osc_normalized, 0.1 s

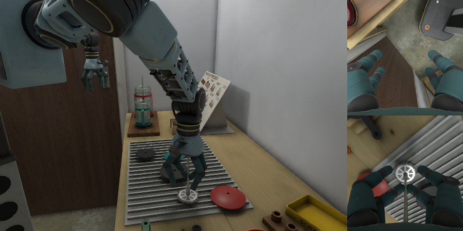R 233 -479 846, -7 -2 -100, -25 97 0, 43, tips 19 -29 131, 19 30 131, -19 9 127, -19 -7 126. L 383 203 999, 0 0 -100, -97 -26 0, 80, tips 19 48 131, 19 -48 131, -19 -48 131, -19 48 131. Base. Camera -177 -793 1201, 71 62 -32, 66 -75 -1

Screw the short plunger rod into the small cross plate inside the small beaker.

[0.000, 0.019, 0.000, 0.000, 0.002, -0.265, 0.23, 0.000, 0.000, 0.000, 0.000, 0.000, 0.000, 0.000, 0.000, 0.000, 0.000, 0.000, 0.000, 0.000, 0.000, 0.000, 0.000, 0.000, 0.000, -0.44, 0.000, 0.000, 0.000, 0.000, 0.000, 0.000, 0.000, 0.000, 0.000, 0.000, 0.000, 0.000, 0.000, 0.000, 0.000]
